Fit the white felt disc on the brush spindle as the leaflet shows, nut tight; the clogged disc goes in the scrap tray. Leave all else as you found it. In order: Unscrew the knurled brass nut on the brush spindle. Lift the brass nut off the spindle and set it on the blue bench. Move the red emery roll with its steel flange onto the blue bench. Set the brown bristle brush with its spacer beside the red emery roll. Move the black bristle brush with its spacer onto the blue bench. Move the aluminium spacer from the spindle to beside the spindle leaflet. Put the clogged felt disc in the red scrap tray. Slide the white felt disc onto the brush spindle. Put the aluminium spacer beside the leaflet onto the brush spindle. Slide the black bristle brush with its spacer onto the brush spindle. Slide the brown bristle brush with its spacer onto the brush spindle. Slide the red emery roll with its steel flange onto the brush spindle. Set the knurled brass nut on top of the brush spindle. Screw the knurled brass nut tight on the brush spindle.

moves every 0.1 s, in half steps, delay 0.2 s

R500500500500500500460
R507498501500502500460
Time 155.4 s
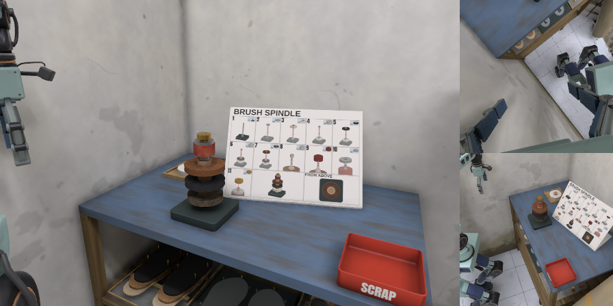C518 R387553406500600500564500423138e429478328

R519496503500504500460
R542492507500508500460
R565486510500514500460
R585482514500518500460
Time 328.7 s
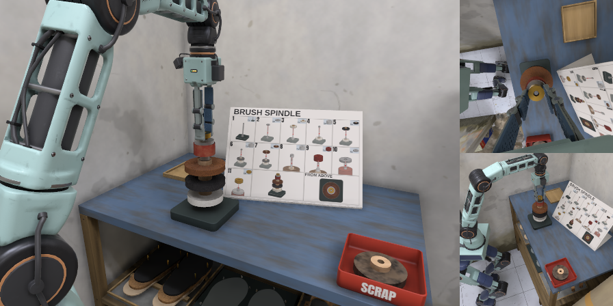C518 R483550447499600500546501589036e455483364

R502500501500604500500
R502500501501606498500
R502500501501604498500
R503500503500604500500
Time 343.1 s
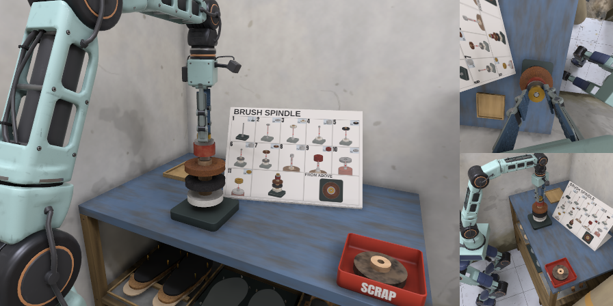C518 R483551447499600500493500400036e448482367

R497498500501512498490
R497498500500526497500
R497498500500542497500
R497498500500554500500
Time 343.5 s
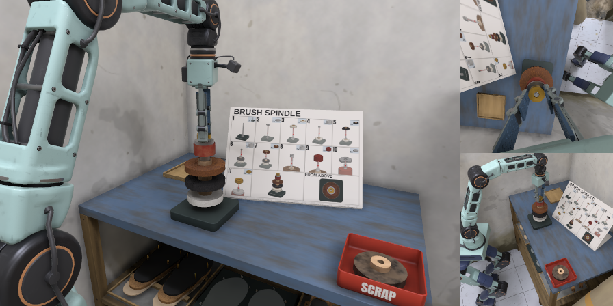C518 R483551447500600500488500401036e448482366

R497498500502560501500
R500498500502558501500
R501498498500548500500
R501498498501534498500
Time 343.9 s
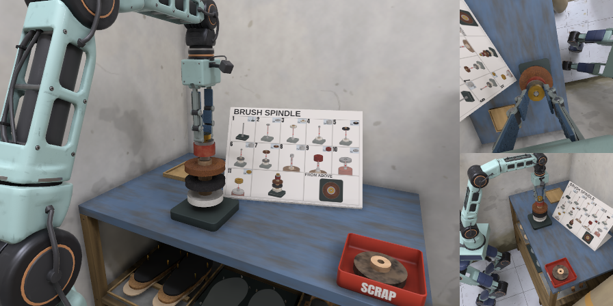C518 R482551447500600500453500412037e447482367

R500498500500518500500
R500498500500506500500
hold
hold
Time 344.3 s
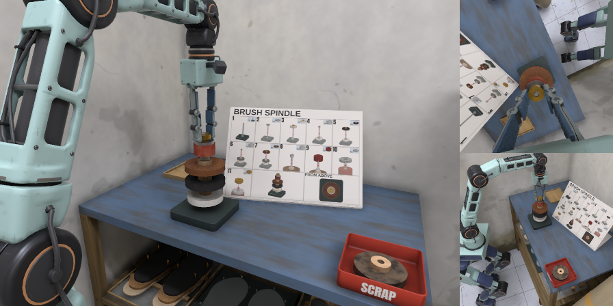C518 R483551447500600500436500423036e446482367

hold
hold
R500496500
hold
hold
R500496500500502500527
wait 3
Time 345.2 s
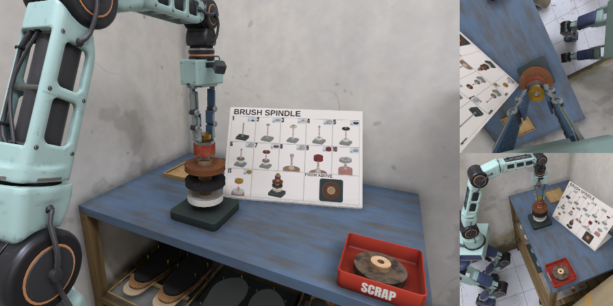C518 R483551447500600500435500424037e446482367

hold
hold
R500494500
R500484500
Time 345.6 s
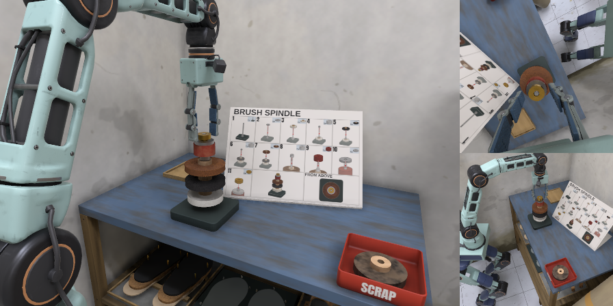C518 R483550447500600500435500424063e446482367

R500466497500496500517
R498444493500492500500
R495436488500486500500
R491440482500476500500
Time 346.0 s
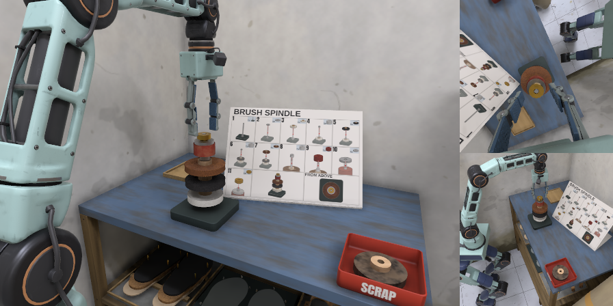C518 R483545447500600500437500423068e446482367

R490448478500468500500
R488452477500466500500
R488452477500468500500
R491458477497472500500
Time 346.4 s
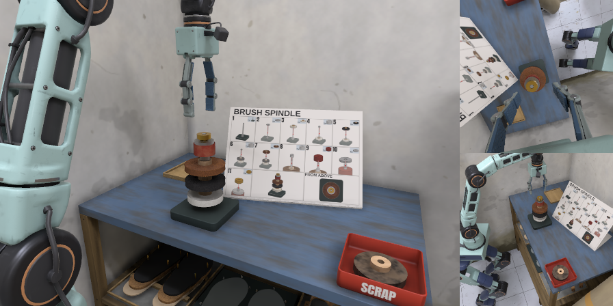C518 R481532443500600500453500412080e446481364

R491468482497476500500
R493480489500484500500
R497488495500492500500
R500496497
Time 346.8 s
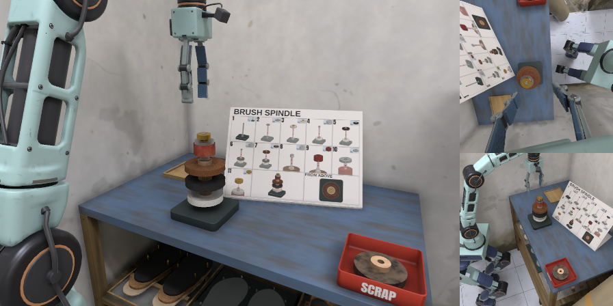C518 R479524438500600500471500404080e445480362

hold
R500500500500500500500
hold
hold
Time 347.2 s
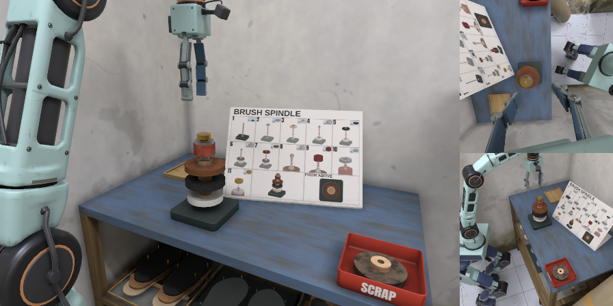C518 R478523438500600500473500404080e445480361

hold
hold
hold
hold
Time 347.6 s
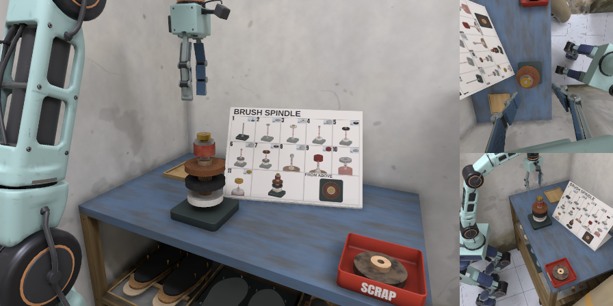C518 R478523438500600500473500404080e445480361

hold
hold
hold
hold
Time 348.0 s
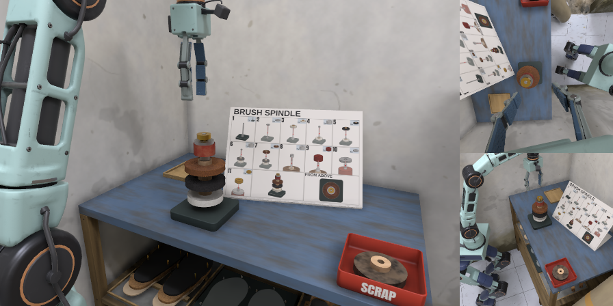C518 R478523438500600500473500404080e445480361

done
